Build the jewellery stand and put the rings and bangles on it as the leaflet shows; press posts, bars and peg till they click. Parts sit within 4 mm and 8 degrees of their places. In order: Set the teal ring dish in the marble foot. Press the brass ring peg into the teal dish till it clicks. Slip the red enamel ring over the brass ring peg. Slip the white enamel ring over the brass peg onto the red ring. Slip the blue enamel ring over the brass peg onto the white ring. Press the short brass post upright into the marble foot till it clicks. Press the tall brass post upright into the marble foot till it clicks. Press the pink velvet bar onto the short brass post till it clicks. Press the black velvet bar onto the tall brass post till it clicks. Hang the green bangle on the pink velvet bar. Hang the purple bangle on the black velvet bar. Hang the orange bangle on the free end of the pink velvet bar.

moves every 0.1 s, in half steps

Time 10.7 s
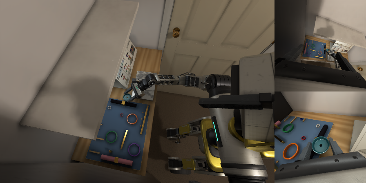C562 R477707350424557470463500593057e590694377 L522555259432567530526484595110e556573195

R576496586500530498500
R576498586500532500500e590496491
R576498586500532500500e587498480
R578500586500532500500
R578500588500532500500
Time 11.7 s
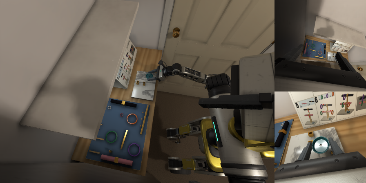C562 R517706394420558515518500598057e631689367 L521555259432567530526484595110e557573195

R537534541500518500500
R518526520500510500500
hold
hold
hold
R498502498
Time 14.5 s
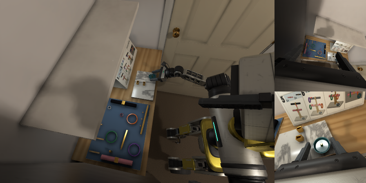C562 R524712400421557522526500596068e634691361 L521555259432567530526484595110e557573195

R489440440500482500500e509480525
R464460411498474500500
R448474395498468502500
R447482391500466502500
R447486391500468502500
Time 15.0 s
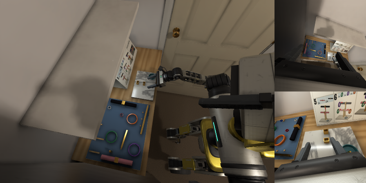C562 R516704378418557503504501600068e630690367 L521555259432567530526484595110e557573195

R446488393500468502500
R446490393498468502500
R446492393498468502500
R446492393498468502500
R448494393500466500500
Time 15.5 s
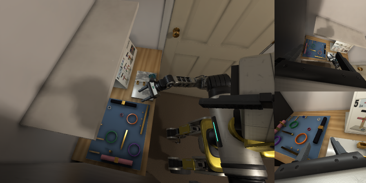C562 R500701347420556477473501596068e613695372 L522555259432567530526484595110e557573195

R448494395500466500500
R446494395498468502500
R446494393498468502500
R446494393498468502500
R446492395500468502500
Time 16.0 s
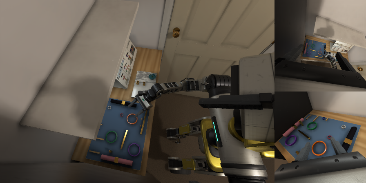C562 R486700319430555454446501584068e588699370 L522555259432567530526484595110e557573195

R448492395498468502500
R448492395498468502500
R446494395498468502500
R444494395498468502500
R444492397498468502500
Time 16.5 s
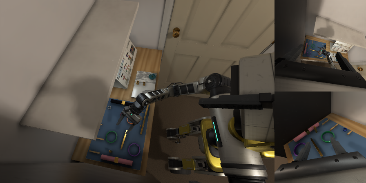C562 R472698291446554435424501565068e563697359 L522555259432567530526484595110e557573195

R444492399498472502500
R442496400500478502500e425472424
R439508402500488500500
R443520408
R456538430
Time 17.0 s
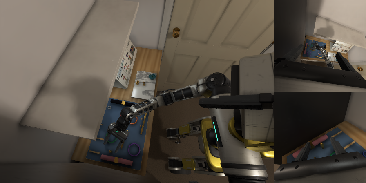C562 R458700266455554429416500554068e544690340 L521555258432567530526484595110e557573195

R471548454
R486536480
R495514493
hold
hold
R502504500500500500464
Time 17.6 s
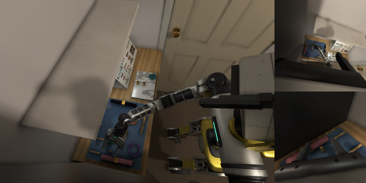C562 R455706262454553429416500554068e543689335 L522555259432567530526484595110e557573195

R504510502
R502514502
R500514500
R500518498
R502522500
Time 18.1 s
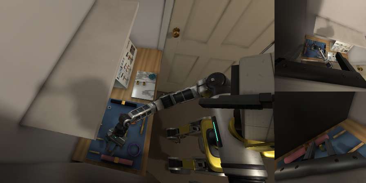C562 R455709262454553429416500554032e544690335 L522555259432567530526484595110e557573195

R500530500
R500532500
R500522500
R500508500
hold
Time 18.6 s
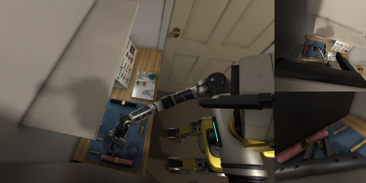C562 R455715262454553429416500554032e545690334 L522555259432567530526484595110e557573195

hold
R500500500500500500468
hold
hold
hold
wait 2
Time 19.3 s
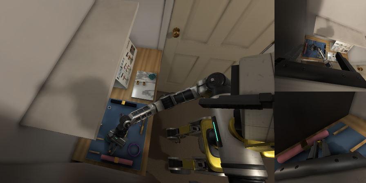C562 R455715262454553429416500554013e545690334 L522555259432567530526484595110e557573195

R507472513500506500500
R514448532500510500500
R529452562500518500500e539526543
R540474587498524500500e560538554
R549488599498526500500e571538559
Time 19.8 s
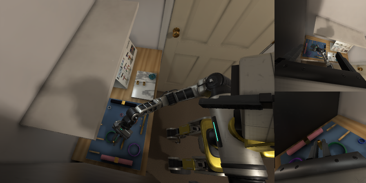C562 R462706277444553436425501566013e552696343 L522555258432567530526484595110e556573195

R548490602500526500500e573530559
R548492602500526500500
R550494603500526500500
R550496603500528500500
R550496605500528500500
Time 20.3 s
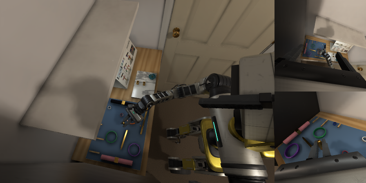C562 R475704304430553451443501582013e572701358 L522555259432567530526484595110e556573195

R550498605500528500500
R550498605500528500500
R550498605500526498500
R550498607500526498500e583490526
R552500607500528500500e586488520
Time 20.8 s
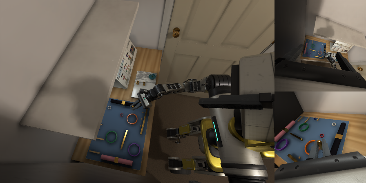C562 R489703332421553470465501594013e594700368 L521555259432567530526484595110e556573195

R552500605502528500500
R552500605502528500500
R552500607500528500500
R552500607500528500500
R552500607500528500500
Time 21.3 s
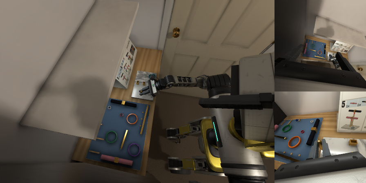C562 R501703356416553488487501599013e616694372 L522555259432567530526484595110e557573195

R552502607500528500500
R554502607500528500500
R554502607500528500500
R554502605500528500500e548476488
R554504605500528500500e542478489
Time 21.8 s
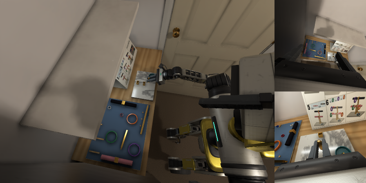C562 R516703387416553511514501599013e631688369 L522555259432567530526484595110e557573195

R553508599500528500500e534484486
R541522575502522498500e520496482
R525532547502514498500
R511524524500508500500
hold
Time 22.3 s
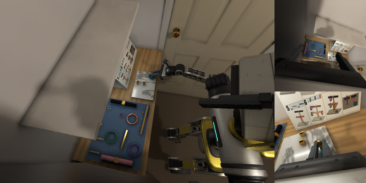C562 R524708402419553524528501596013e637686366 L521555259432567530526484595110e557573195

hold
hold
R498502498
R496504498
R496508498
R498510498
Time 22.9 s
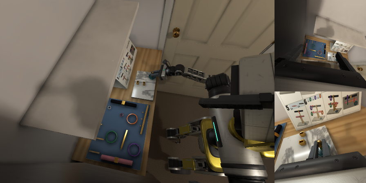C562 R523709402419553524528501596013e636687365 L522555259432567530526484595110e557573195

R500512498500500498500
R500516498
R498518498
R500520498
R498522498
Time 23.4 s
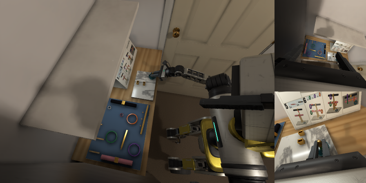C562 R524710402419553524529500596013e636688364 L522555258432567530526484595110e557573195

R498526498
R498530498
R498534498
R498538498
R498542498
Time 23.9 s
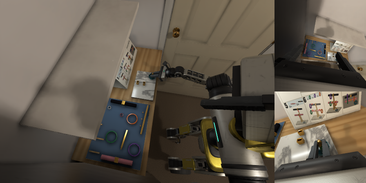C562 R524712402418551525529499596013e636688363 L522555258432567530526484595110e556573195

R500538498
R498504502500500500500
R498504500497500496500
R498504500
hold
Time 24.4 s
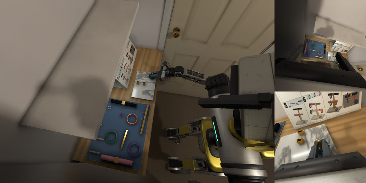C562 R523712402418552524528500596013e636688363 L521555259432567530526484595110e557573195

hold
hold
R500500500500500500500
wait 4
R500500500500500500515
hold
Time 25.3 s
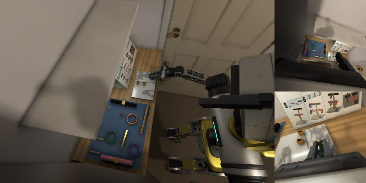C562 R523712402418552524528500596028e636688363 L522555259432567530526484595110e557573195

hold
hold
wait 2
R521474492498498498506
R535446478498494496500
R512436449498486496500
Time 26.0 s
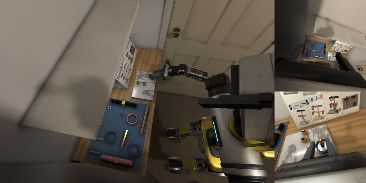C562 R528705399419554522526500597034e640684364 L522555259432567530526484595110e557573195

R475444424500480498500
R446458413500478498500e461510538
R432472411500476496500
R424482410498476496500
R422486410498476496500
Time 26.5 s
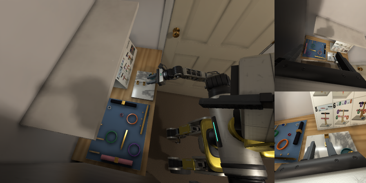C562 R512696375417556504505500600034e629687374 L522555259432567530526484595110e557573195

R422492410500474496500
R424496410500474496500
R426500409498476498500
R426506409498476498500
R427512407498474496500
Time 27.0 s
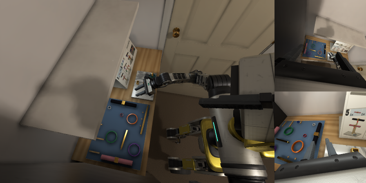C562 R492696351420559486483500599034e602692381 L522555259432567530526484595110e557573195

R426516409500474496500
R428520409498476498500
R431524407498476498500
R430534409498474496500
R433544417498474496500
